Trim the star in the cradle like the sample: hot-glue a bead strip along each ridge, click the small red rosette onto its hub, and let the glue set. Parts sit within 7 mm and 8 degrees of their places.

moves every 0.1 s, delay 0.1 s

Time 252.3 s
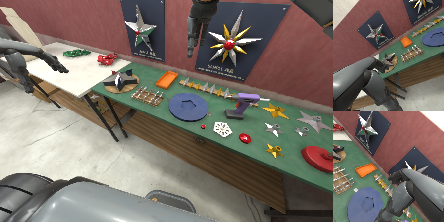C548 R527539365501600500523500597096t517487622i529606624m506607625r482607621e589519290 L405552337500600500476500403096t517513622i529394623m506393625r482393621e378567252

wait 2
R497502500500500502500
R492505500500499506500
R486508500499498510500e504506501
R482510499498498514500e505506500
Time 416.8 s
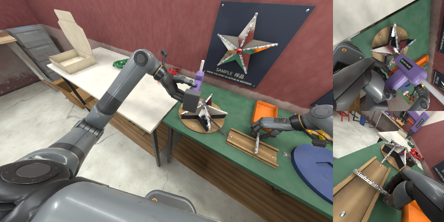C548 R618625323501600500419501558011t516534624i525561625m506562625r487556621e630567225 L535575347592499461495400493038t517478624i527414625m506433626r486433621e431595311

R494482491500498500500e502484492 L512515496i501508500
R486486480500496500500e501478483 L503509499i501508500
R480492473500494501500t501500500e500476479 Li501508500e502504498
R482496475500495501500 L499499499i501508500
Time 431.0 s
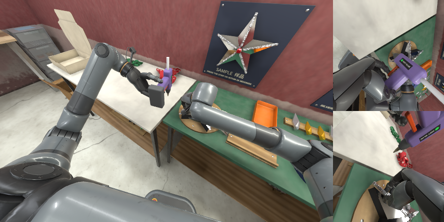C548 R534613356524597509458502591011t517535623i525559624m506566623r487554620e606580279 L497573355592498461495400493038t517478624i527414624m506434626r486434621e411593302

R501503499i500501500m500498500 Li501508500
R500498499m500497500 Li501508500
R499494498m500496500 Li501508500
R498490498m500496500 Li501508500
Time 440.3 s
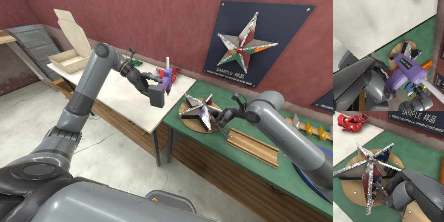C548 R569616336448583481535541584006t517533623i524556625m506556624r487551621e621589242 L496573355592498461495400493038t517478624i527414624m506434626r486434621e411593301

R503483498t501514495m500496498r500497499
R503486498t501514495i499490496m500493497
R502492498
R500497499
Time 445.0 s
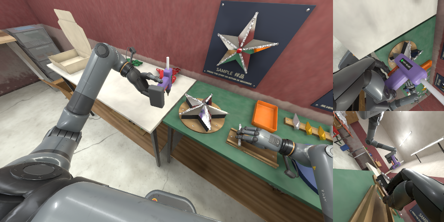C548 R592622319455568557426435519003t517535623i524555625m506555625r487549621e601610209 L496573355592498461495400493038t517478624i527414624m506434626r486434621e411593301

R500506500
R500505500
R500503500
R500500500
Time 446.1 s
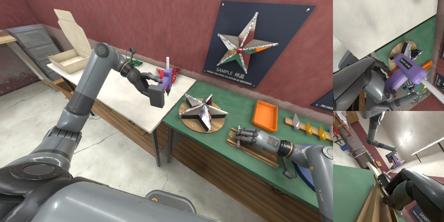C548 R592624319455568558426435519003t517535623i524555625m506555625r487549621e601611209 L496573355592498461495400493038t517478624i527414624m506434626r486434621e411593301

Rt500499500i500501500m500501500r500501500
R502499499t500499500i500502500
R504499498t500499500i500502500m500502500r500503500
R505498498t500498500i500502500m500502500r500503500
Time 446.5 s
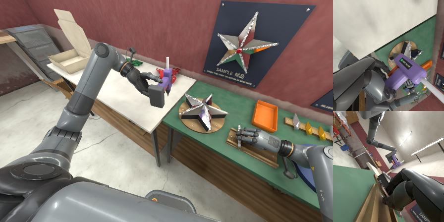C548 R592624319455568557426435519007t517533623i524556625m506556625r487550621e601610209 L496573355592498461495400493038t517478624i527414624m506434626r486434621e411593301

R505498498t500495500i501506500m500506500r499507500
R505495497t500493500i501508500m500508500r499510500
R505492497t500496500r499510500
R507487496t500499500r499509500
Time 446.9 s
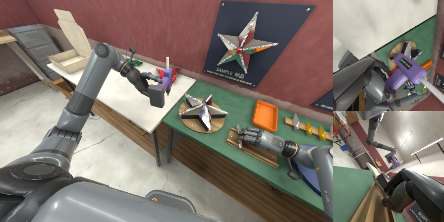C548 R594622318455568558426435519018t517528623i525563625m506563625r486558621e601610208 L496573355592498461495400493038t517478624i527414624m506434626r486434621e411593301

R508484496
R506488497
hold
hold
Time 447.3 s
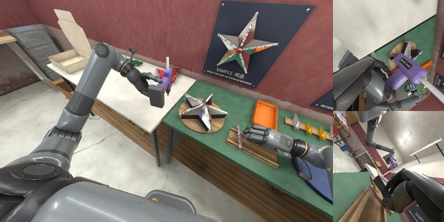C548 R597617317455568557426435519021t517528623i525565625m506565625r486565621e603608208 L496573355592498461495400493038t517478624i527414624m506434626r486434621e411593301

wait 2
R504498499497499498500
R508497497493498495500 Lt500484497i500508500
R513495496489497493500
R515495495487497492500
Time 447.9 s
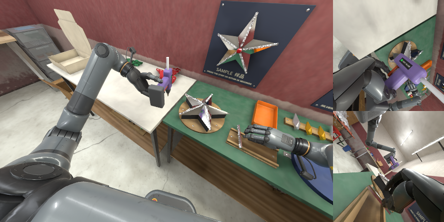C548 R599617316456572553424439521021t517528623i525565625m506565625r486565621e605606209 L496573355592498461495400493038t517478624i527414624m506434626r486434621e411593301

R516496495486496491500
R516498495485496490500
R517499495485496490500
R517499495485497490500
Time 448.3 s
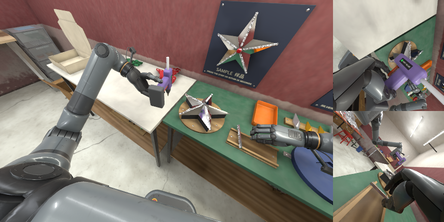C548 R607616313466588532414457528021t517528623i525565625m506565625r486565621e616596213 L496573355592498461495400493038t517478624i527414625m506434626r486434621e411593301

R516500496486497490500
R514500496487497491500
R512500496489497493500
R508500497493498495500
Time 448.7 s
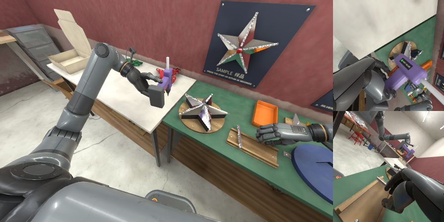C548 R613616311476596514409473531021t517528623i525565625m506565625r486565621e621589217 L496573355592498461495400493038t517478624i527414625m506434626r486434621e411593301

R504500499496499498500
hold
R500500500500500500500
R500500499
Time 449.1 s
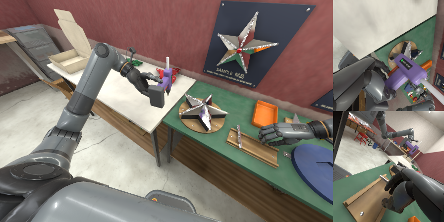C548 R615616310480598506407479531021t517528623i525565625m506565625r486565621e623587220 L496573355592498461495400493038t517478624i527414625m506434626r486434621e411593301

hold
Rt505489501i500503500m500503500r500504500
Rt505486501i501506501m500504500r499507501
Rt504482501i501507501m500507502r499507502
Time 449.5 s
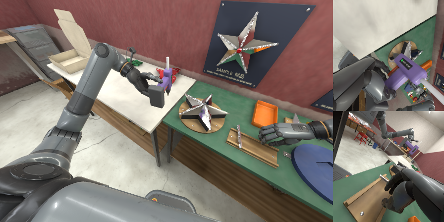C548 R616616310480598506407479531023t517527623i525566625m506566625r486566621e623587220 L496573355592498461495400493038t517478624i527414625m506434626r486434621e411593301

Rt505482500i501507501m500507502r499507501
Rt505482499i501507501m500507502r499507501
Rt506485499i501507501m500507502r499507501
Rt506488498i501507500m500507501r499507501
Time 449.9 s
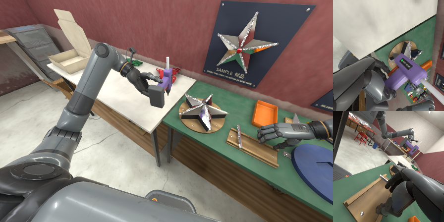C548 R615616310480598507407479531053t524505624i526574626m506574627r485575622e623587220 L496573355592498461495400493038t517478624i527414625m506434626r486434621e411593301

Rt507490498i501507500m500507501r499507500
Rt507490498i501507500m500507501r499507500
Rt507491498i501507500m500507501r499507500
Rt507491497i501507500m500508501r499507500
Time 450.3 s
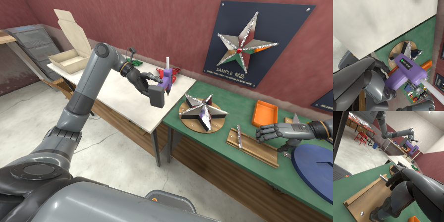C548 R615616310480598507407479531076t532491622i527583626m506582629r484583623e623587220 L496573355592498461495400493038t517478624i527414625m506434626r486434621e411593301

Rt507489494i501507499m500508500r499507500
Rt507488493i501507499m500508500r499507499
Rt506491494i501507499m500506500r499506499
Rt515507499i501512498m500508500r500505499
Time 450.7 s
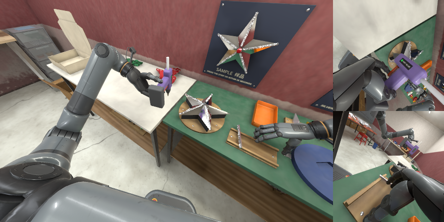C548 R615616310480598507407479531096t541478617i528591626m506592629r483592623e623587220 L496573355592498461495400493038t517478624i527414625m506434626r486434621e411593301

Rt539547495i502521493m500517497r499511498
Rt541590478i504537480m500540487r498523494
Rt510611461i504536477m500544481r497533487
Rt482588464m500540476r496537479
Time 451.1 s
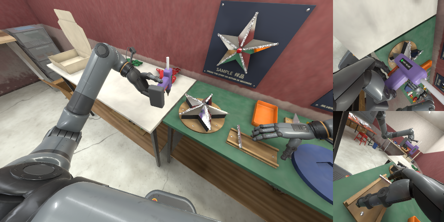C548 R615616310480598507407479531083t580514611i530614619m506612627r482605621e623587220 L496573355592498461495400493038t517478624i527414625m506434626r486434621e411593301

Rr498522486
Rt479518493i501506493r499510492
Rt489507498m500504496r499506493
Rm500496504 Lt502484497i500508500
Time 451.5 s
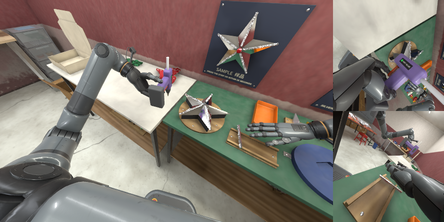C548 R615616310480598506407479531029t564600575i533639600m506651603r479639603e623587220 L496573355592498461495400493038t517478624i527414625m506434626r486434621e411593301

Rm500494506r500504496
hold
Rm500495505
Rm500495504r500501500
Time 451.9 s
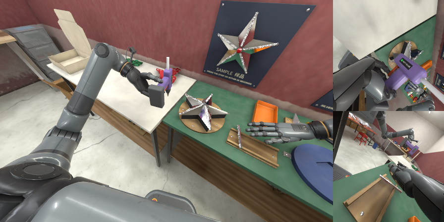C548 R615616310480598507407479531025t558603574i533642596m506647608r478644597e623587220 L496573355592498461495400493038t517478624i527414625m506434626r486434621e411593301

hold
hold
Rm500498502r500501498
Rm500497502r500502497
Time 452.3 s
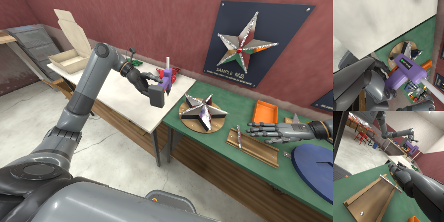C548 R615616310480598507407479531022t558603574i533642596m506642612r478645597e623587220 L496573355592498461495400493038t517478624i527414625m506434626r486434621e411593301

Rm500498501r500501498
Rr500499501
Rm500499501
Rm500498501
R500501500
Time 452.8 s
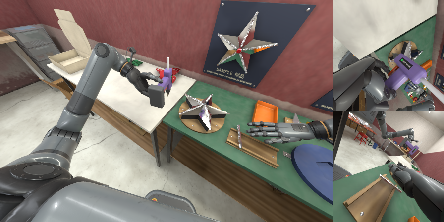C548 R615616310480598507407479531021t558603574i533642596m506639613r478645596e623587220 L496573355592498461495400493038t517478624i527414625m506434626r486434621e411593301

R499510500
R498519500m500499500e498503498
R498523500
R499520500
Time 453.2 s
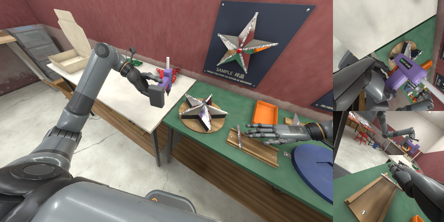C548 R615622310480598506407479531020t558603574i533642596m506637615r478644597e622588219 L496573355592498461495400493038t517478624i527414625m506434626r486434621e411593301

R499512500
hold
hold
hold
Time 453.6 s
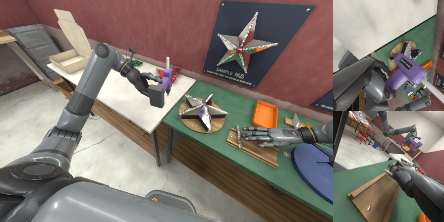C548 R615626310480598506407479531020t558603574i533642596m506636615r478644597e621589219 L496573355592498461495400493038t517478624i527414625m506434626r486434621e411593301

Lt500484496i500508500
hold
R499501500500501499500
R498503500
R498504499
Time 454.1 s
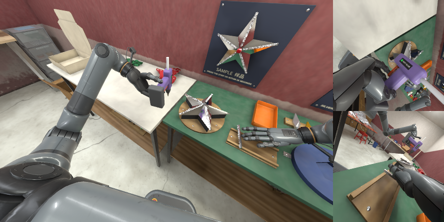C548 R614627310481598507407480532020t558603574i533642596m506636615r478644597e621589219 L496573355592498461495400493038t517478624i527414625m506434626r486434621e411593301

R499503499
R500502500
hold
R501501499m500500501
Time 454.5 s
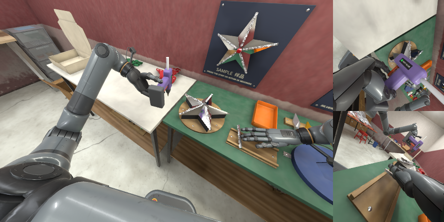C548 R614628310481598507407480532020t558603574i533642596m506637614r478644597e621590219 L496573355592498461495400493038t517478624i527414625m506434626r486434621e411593301

R502501498m500499501
R502501499m500498502
R502501499m500496503
R502501499m500496503
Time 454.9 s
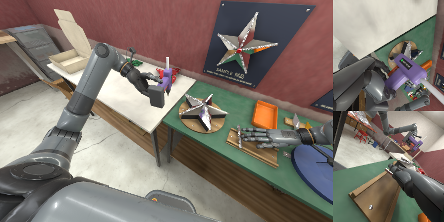C548 R615628310481598507408480532020t558603574i533642596m506637615r478644597e621590219 L496573355592498461495400493038t517478624i527414625m506434626r486434621e411593301

R503502499m500495503
R503502499m500497502
R502501499m500498501
R502501499
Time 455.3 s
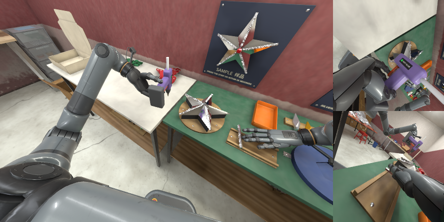C548 R616628310480598507408479532019t558603574i533642596m506635616r478644597e621590219 L496573355592498461495400493038t517478624i527414625m506434626r486434621e411593301

R502501499m500501498
R502500499m500502498
R503500499m500503497
R505499498m500501500
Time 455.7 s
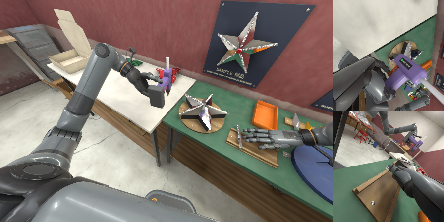C548 R617629309481598507408480532020t558603574i533642596m506637614r478644597e621590219 L496573355592498461495400493038t517478624i527414625m506434626r486434621e411593301

R507497497
R505492497m500499502
R503488498m500499501
R501490499
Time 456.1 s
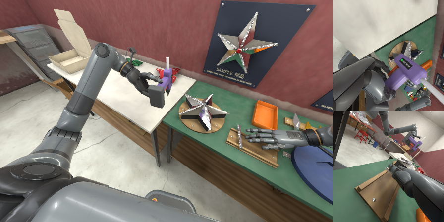C548 R619627308481598507407480532020t558603574i533642596m506637615r478644597e622589219 L496573355592498461495400493038t517478624i527414625m506434626r486434621e411593301

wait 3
R500500500
hold
hold
R500500500
hold
hold
R494501503
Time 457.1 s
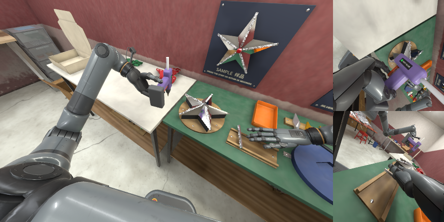C548 R619625309481598507407480532020t558603574i533642596m506637615r478644597e622588219 L496573355592498461495400493038t517478624i527414625m506434626r486434621e411593301

R488502505501500501500
R487503505
R490503503
R494502501
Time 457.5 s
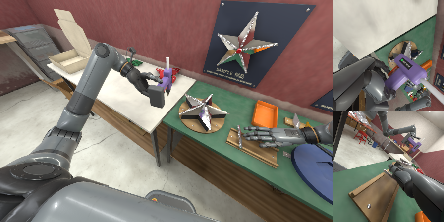C548 R615626310480598507408479532020t558603574i533642596m506637615r478644597e621590219 L496573355592498461495400493038t517478624i527414625m506434626r486434621e411593301

hold
hold
hold
R501501499
R501503499499499500500
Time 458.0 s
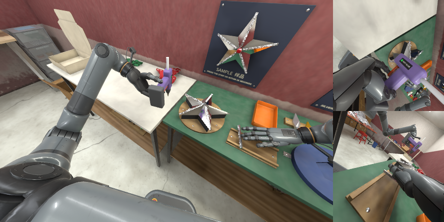C548 R614626311480598507408479532020t558603574i533642596m506637615r478644597e621590219 L496573355592498461495400493038t517478624i527414625m506434626r486434621e411593301

R501504499
R501504500
R500504500
R500500500m500499500
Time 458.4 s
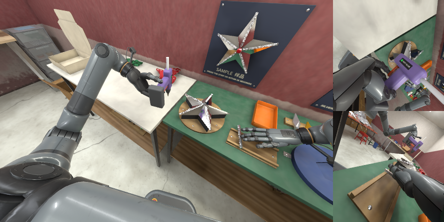C548 R614628311480598506407479531020t558603574i533642596m506638614r478644597e621590220 L496573355592498461495400493038t517478624i527414625m506434626r486434621e411593301

Rm500498501
Rm500497502
Rm500497502
hold
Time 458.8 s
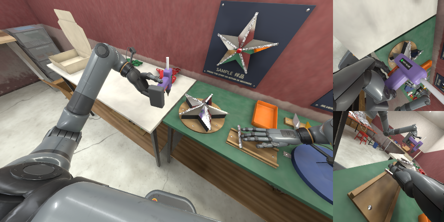C548 R615628311480598506407479531020t558603574i533642596m506636615r478644597e621590220 L496573355592498461495400493038t517478624i527414625m506434626r486434621e411593301

Rm500497502
R500500499m500498502
hold
Rm500499501
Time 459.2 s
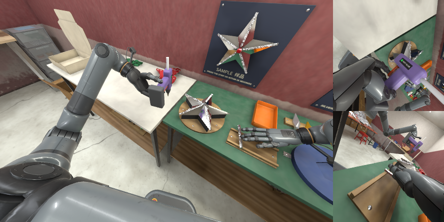C548 R615628310480598507407479531019t558603574i533642596m506636616r478644597e621590220 L496573355592498461495400493038t517478624i527414625m506434626r486434621e411593301

Rm500500501
Rm500501499
Rm500501499
R501501500m500502497 Lt502484497i501508500r500499500
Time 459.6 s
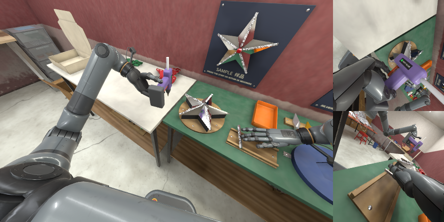C548 R615628310480598507407479531020t558603574i533642596m506637615r478644597e621590220 L496573355592498461495400493038t517478624i527414625m506434626r486434621e411593301

R502501499
R503500498m500501499
R504500498m500499501
R504500499m500498502 Lt501484497i500508500r500501499
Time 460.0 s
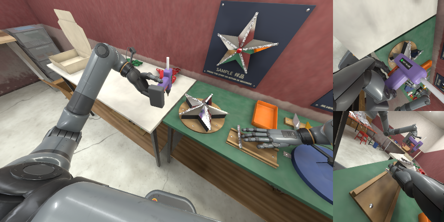C548 R615628310480598506407479531021t558603574i533642596m506639613r478644597e621590220 L496573355592498461495400493038t517478624i527414625m506434626r486433621e411593301

hold
hold
hold
R497502500502501505500
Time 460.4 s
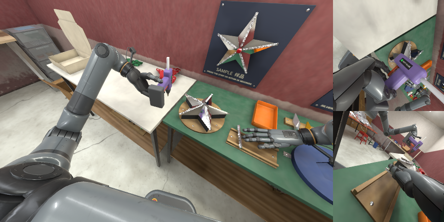C548 R616628310480598506407479531020t558603574i533642596m506637615r478644597e621590220 L496573355592498461495400493038t517478624i527414625m506434626r486434620e411593301

R494504500504501510500
R493505501504501512500
R493505501504501511500
R496505501503501507500
